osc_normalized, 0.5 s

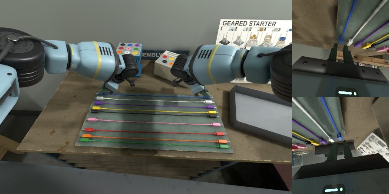R 587 -244 899, 2 -71 -70, 100 3 0, 19. L 563 259 897, -2 70 -71, -100 -3 1, 19. Base. Camera 170 7 1348, 63 6 -77, 9 -100 0

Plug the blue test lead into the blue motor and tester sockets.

[0.011, 0.000, -0.125, -0.008, 0.000, -0.001, 0.66, 0.015, -0.005, -0.114, 0.000, 0.000, 0.000, 0.66, 0.000, 0.000, 0.000]
